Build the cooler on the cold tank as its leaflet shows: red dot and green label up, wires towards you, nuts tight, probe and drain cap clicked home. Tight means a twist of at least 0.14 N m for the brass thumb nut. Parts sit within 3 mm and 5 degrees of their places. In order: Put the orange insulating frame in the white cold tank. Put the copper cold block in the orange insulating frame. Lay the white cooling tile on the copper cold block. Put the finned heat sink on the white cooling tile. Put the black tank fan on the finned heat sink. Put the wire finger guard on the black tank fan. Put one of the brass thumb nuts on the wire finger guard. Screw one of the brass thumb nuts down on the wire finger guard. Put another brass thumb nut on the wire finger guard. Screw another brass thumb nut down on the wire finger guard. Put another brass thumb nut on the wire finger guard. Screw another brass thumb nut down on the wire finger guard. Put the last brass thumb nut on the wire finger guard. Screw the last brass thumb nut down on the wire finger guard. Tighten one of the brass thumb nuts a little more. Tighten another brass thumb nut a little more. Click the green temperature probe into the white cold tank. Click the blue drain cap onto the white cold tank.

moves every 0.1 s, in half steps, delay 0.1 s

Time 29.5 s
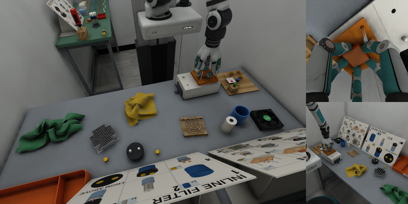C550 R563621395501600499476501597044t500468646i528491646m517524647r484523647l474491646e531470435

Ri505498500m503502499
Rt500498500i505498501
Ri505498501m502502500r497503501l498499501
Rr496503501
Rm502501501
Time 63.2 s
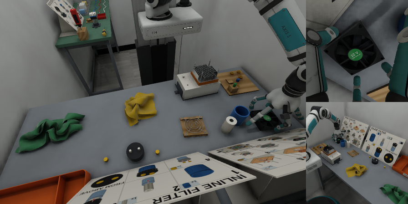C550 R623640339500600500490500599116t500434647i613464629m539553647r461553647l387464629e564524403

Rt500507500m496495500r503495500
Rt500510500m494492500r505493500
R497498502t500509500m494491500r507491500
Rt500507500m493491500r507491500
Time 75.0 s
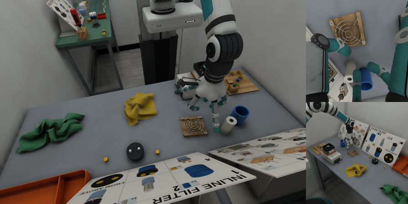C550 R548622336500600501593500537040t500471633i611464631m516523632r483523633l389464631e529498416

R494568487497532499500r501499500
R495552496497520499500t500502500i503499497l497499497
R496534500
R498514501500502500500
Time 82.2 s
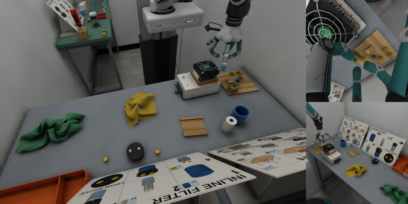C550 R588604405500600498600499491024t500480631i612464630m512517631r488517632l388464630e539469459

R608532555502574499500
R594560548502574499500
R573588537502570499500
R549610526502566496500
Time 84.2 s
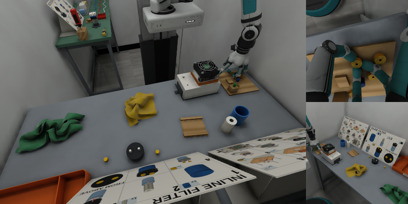C550 R614645418500600500560500420016t500484633i613464629m509513634r490513634l387463629e571494447

Ri494502505l506502505
Rt500503499i494502505m498498499r502498499l506502505
Ri494502505l504501504
Ri495501504l504501504
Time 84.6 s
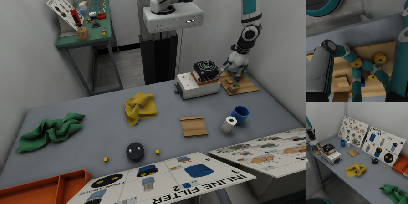C550 R614645418500600500560500420016t500485633i607466634m509513633r490513633l393465634e571494447

Ri495501503l505502503
R498492501i497501502m499498498r502498498l500501500
R497462499500496500500i498501501l499500499
R496426500500488500500l501500501
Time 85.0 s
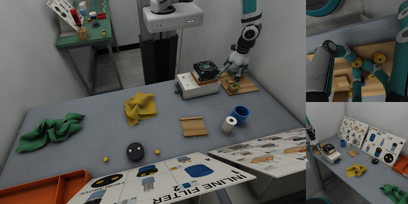C550 R614642418500600500560500420015t500485633i602467637m509513633r490513633l395466636e569492448

R488394500500474500500
R480378498500462500500
R467376492500452500500
R450382489500448500500
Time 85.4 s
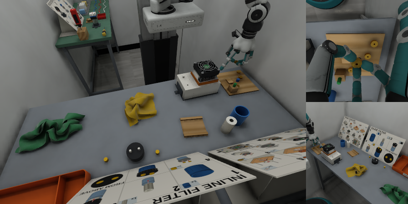C550 R610618417501600500579499438015t500485633i601467638m509513633r490513633l398467638e556478456

R427398482499444503500
R407418476499442503500
R389448470501442502500
R378472468501442502500
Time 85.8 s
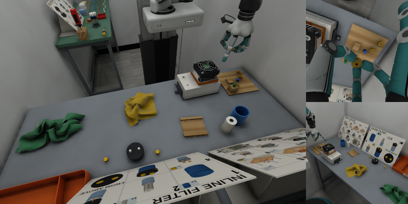C550 R592601413501600500597499476015t500485633i601467638m509513633r490513633l398467638e538468463

R374492468498442501500
R373504466498444501500
R371514468499448503500
R378522468499454503500
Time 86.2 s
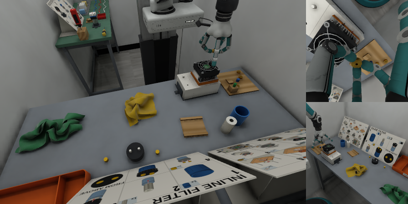C550 R565601406501600500599499516015t500485633i601467638m509513633r490513633l398467638e527465465

R405530477499464503500
R437536485499478503500
R467524492499490503500
R486508497
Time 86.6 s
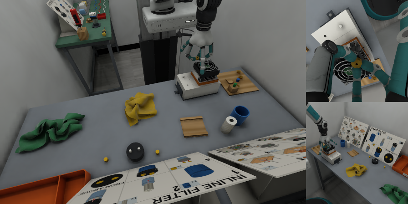C550 R551607402500600500594500534015t500485633i601467638m509513633r490513633l398467638e525466461

hold
hold
R498504501497500499500
R498508501496500500500
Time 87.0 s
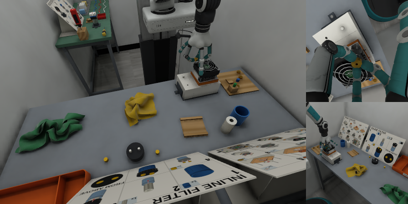C550 R551608402500600499594500534015t500485633i601467638m509513633r490513633l398467638e525466461

hold
hold
R497498502499500498500
hold
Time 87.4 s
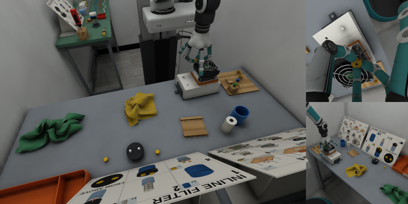C550 R551609402500600498594501534015t500485633i601467638m509513633r490513633l398467638e525466460

hold
R498504501t500503498m499499500r501499499l499500499
R498508501497500499500
R498506501
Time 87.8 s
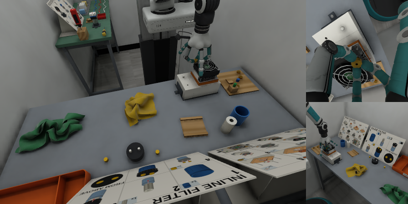C550 R551610402500600497594501534015t500485633i601467638m509513633r490513632l398467638e525466460

Rl501500500
hold
hold
R498500501500540500500t500505497m497497498r502497499
R498500501500578500500t500507494i497501502m496495496r504496497l503501503
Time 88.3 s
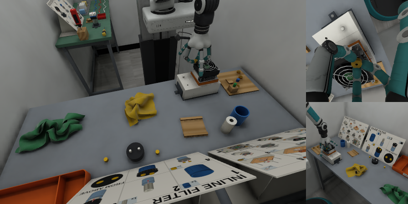C550 R551610402500600497595501531015t500485633i601467638m509513633r490513632l399467638e525466460

R500500500500600496500i495501503r504495497l505502503
R500498500499610487500i495502503r503495497l506502504
R498498501499614479500i495502503l506502503
R498498501500614477500i495502503l507502504
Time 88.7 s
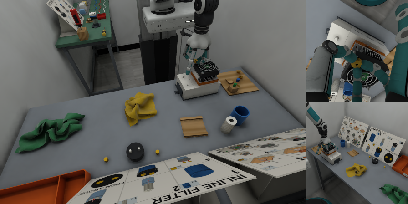C550 R551610402504600495591495458014t500485632i597469640m509512633r491513633l404469641e524465461

R498498501503614475500
R497496499506614472500t500506496i496501503
R497496499509614469500t500506497i496501503m496495496r504495496l502501501
R497498499512612466500
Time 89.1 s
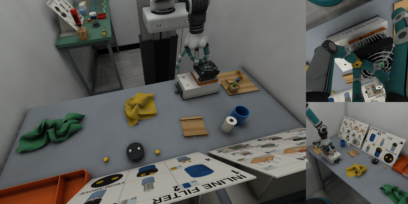C550 R551610402516598490527485405014t500486631i593470644m509512633r491513633l410470645e521464463

R497498499515608472500
R497498499521604477500
R498498501524600482500i500500499m494495494l501500500
R498498501525600484500
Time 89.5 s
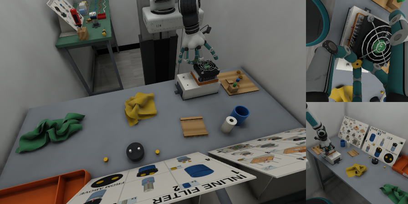C550 R552610402525596484448500414014t500485632i590471645m510512634r491513632l410471645e520464464

R498498501525600484500
R498498501527600483500t500507495i499500500r502496498
R498498501527600483500
R498498501525600484500
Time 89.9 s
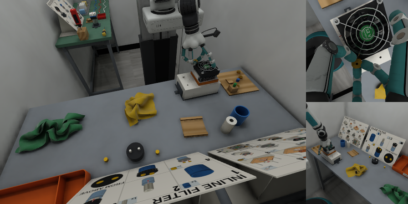C550 R551610402525596485406520473014t500485633i589471645m509512632r491512631l411471645e520464464

R498498501525600484500
R499498503525600484500t500508493m495497497
R498498501527600483500
R498498501526602481500
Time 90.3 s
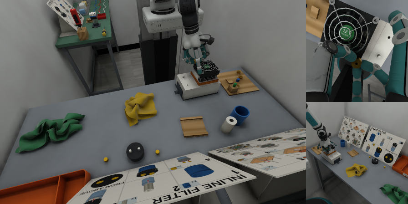C550 R551610402524596485417529547014t500485633i589471645m509511632r491512632l411471645e520464464

R498498501525602484500
R499498503525600484500
R501498502525600484500
R500498500525600484500
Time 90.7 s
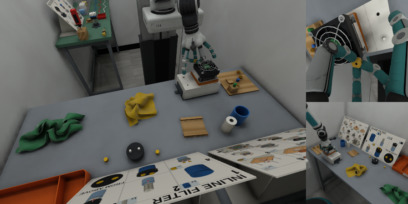C550 R551610402525596485475522594014t500485633i589471645m509512631r490513633l411471645e520464464

R500498500519572488500
R500498500508532495500
hold
Rm496497499
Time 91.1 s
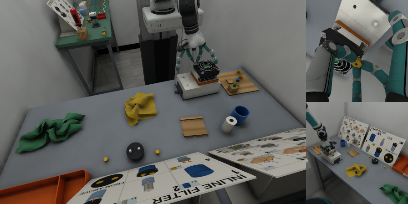C550 R551610402525596485518511598014t500485632i589471645m509512631r490513633l411471645e520464464

Rm497497499
Rt500503497m498498499r501498498
R500498500498496501500t500499500m500500499r499500500
R500498500492468505500
R500498500480428510500t500499500m500501500r500501500
R498500501474404514500m500501500r500501500
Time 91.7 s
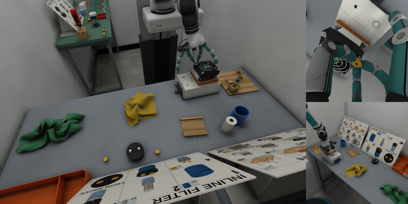C550 R552610402525596485502515599017t500484633i589471645m509513632r489513633l411471645e520464464

R498500501473400517500t500498499i502500499m501501500r499502499l498500499
R498500501475400516500t500497499m503502500r498503499
R498498501475400516500t500497499
R498498501474400514500m503501500
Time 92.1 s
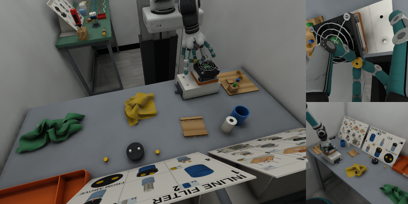C550 R552610402525596485434528569022t500481632i590471644m511515632r488516632l410471644e520464464

R498498501474398514500i509497495m501500500l491497495
R497500502475398516500i515495492r501500500l485495491
R496500500473400517500t500500501i513495492m499500501
R497498499472400515500i512496491l489496493
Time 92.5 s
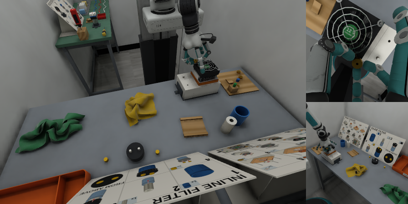C550 R552610402525596485403525500025t500480632i602467638m512516632r488517632l400468639e520464464

R498498501474400514500i505498496l492497494
R498498501475400516500l493497494
R498498501475400516500i504499496
R498498501475398516500i504499496
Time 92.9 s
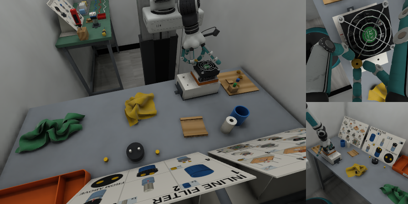C550 R552610402525596484428507431024t500480633i608465633m512516633r488517632l390464632e520464464

R497500502475398516500i504499496
R497500502474400514500l498500498
R498498501474400514500
R497498499472400515500
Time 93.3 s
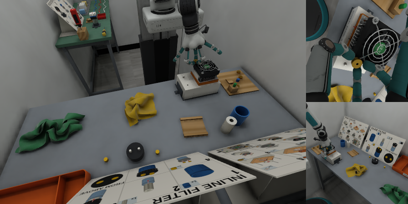C550 R552610402525596485494486401024t500480633i612464630m511516633r488517632l389464631e520464464

R497498499473400517500l497499497
R497500502473400517500
R498500501475400516500
R498498501475400516500
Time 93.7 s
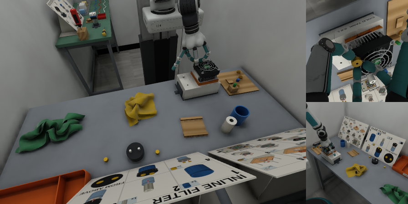C550 R551610402525596484564472428024t500480633i612464629m511516633r488517632l388464630e520464464

R498498501475398516500
R498498501474398514500
R498500501474400514500
R497500502472400515500
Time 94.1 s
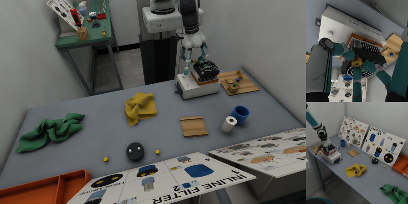C550 R552610402525596485597474497024t500480633i612464629m511516633r488517632l388464630e520464464

R497498502473400517500
R498498501473400517500
R498498501474402514500t500501500m499499500r500499500l499500499
R498500501482434509500t500505500m497496500r502496500
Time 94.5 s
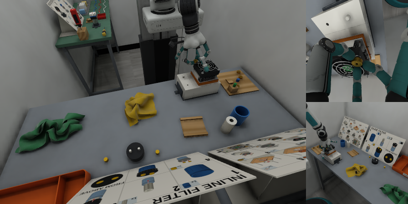C550 R552610402525596484574492567024t500480633i612464629m511516633r488517632l388464630e520464464

R497498502493474504500t500505500m497496500
Rt500505500m497496500r503496500
R498498501t500501499m500499499r500500499
Rt500503497i498500502m499498497r501499498l499499499
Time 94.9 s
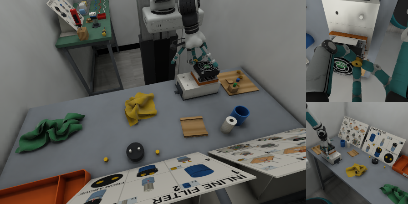C550 R552610402525596484559498581016t500484634i612464629m509513634r490513633l389464631e520464464

Rt500505496i495501504m497496496r502497497l502500502
R498498501500502500500t500506495i494502505m496495496r503496497l506502505
R498498501508534495500i494502505l508503506
R498498501519572488500t500506495i494502505r503496497l506502505
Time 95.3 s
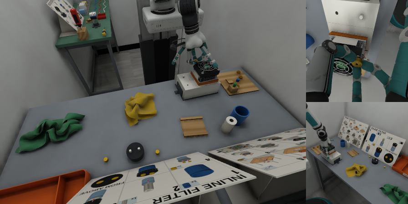C550 R552610402525596484562497579015t500485632i608465633m509513632r490513632l393465634e520464464

R498498501525594484500t500506496i494502505m496495496l506502505
R497498502527600483500i494502504l506502504
R497498502525602484500i494502504l504501503
R498498501525602484500i494502504
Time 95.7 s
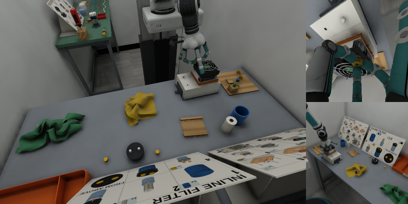C550 R551610402525596485596478520015t500485631i601467639m510512633r491513632l401468640e520464464

R499498503527600483500i493502504m495495495r502495497l502501501
R498498501527600483500t500505498i493502504m494495495l501500500
R498498501527600483500
R500498500525600484500t500504498i496502502m494494494l503501501
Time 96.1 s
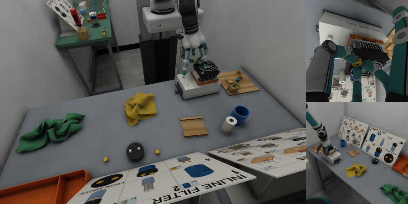C550 R551610402525596485579471447015t500486631i593469643m510513633r491513632l402468641e520464464

R500498500525602484500l505502503
R500498500527602483500
R498498501527600483500i498500501r503496497l505502503
R498498501527600483500
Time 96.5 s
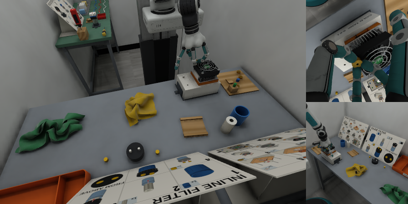C550 R551610402525596485517480404014t500485631i590471645m509513633r491513631l406470643e520464464

R498498501525600484500
R498498501525600484500
R498498501525602484500
R498498501527602483500m494495494r502497500
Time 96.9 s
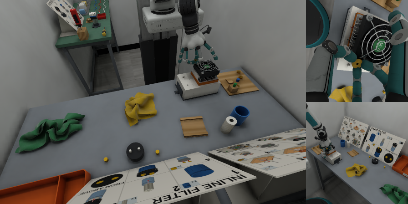C550 R551610402525596484446500416014t500485632i589471645m509512633r491512630l409471645e520464464

R498498501527600483500
R498498501525600484500
R500498500525600484500
R500498500525600484500t500507495r501499500
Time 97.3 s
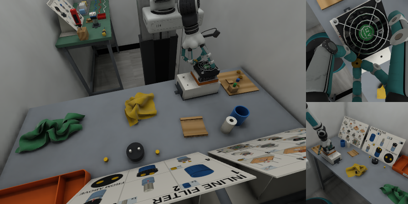C550 R551610402524596484405520476014t500484633i589471645m509511632r491512630l409471645e520464464

R500500500527602483500
R500500500527602483500
R498500501525600484500
R498500501525600484500
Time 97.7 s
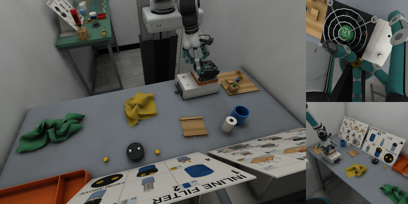C550 R551610402525596485419529551014t500485633i589471645m509511631r491513631l409471645e520464464

R499500503525602484500
R500500500527602483500
R500500500527600483500t500507494m496497497r502497499
R500500500525596484500t500505496m496497498
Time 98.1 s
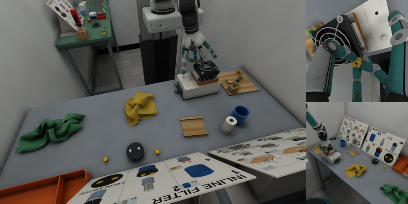C550 R551610402525596485479521596014t500485633i589471645m508511631r491513632l409471645e520464464

R500500500515562490500t500502498m499499499r501499499
R500500500503520498500t500499500m500499500r500500499
R500500500492466505500m500500499
R498500501480424513500t500499500m500501500r499500499
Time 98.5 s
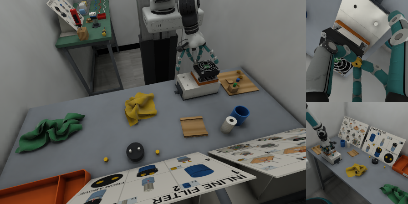C550 R551610402525596484513513598016t500484633i589471645m509512631r490514632l409471645e520464464

R498500501474402514500t500499500r499501500
R498498501474398514500t500497500m502502500r498503500
R498498501475400516500t500497500
R499498498473400517500r500501500
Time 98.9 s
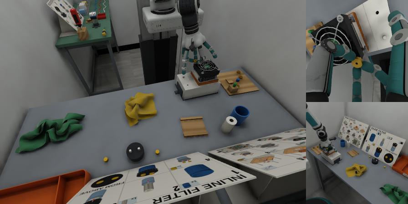C550 R551610402525596485445527579020t500481633i589471645m510514631r489515631l409471645e520464464

R497500499472400515500r501499500
R498500501474398514500i512496493m501501501r501499500l489496494
R497498502475400516500i516495490r500500501l487496492
R498498501475400516500i516495490m501501502l488496492
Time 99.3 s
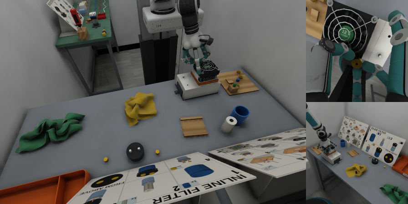C550 R552610402525596485405527515022t500480633i594469643m511515631r489515631l403469642e520464464

R498498501475400516500t500500499i512496491l492497494
R498500501472398515500i509497493l491497493
R498498501472398515500i506498495l492497493
R497498502475400516500i504499497
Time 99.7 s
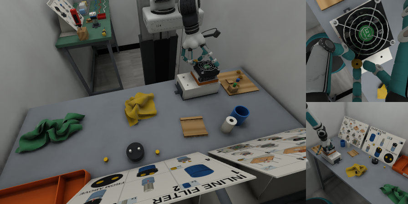C550 R552610402525596484419511442023t500480632i610464632m512516633r489516632l391465633e520464464

R497498502475400516500i502500498
R497500499475400516500
R497500499474400514500l499500499
R498498501474400514500i503499497
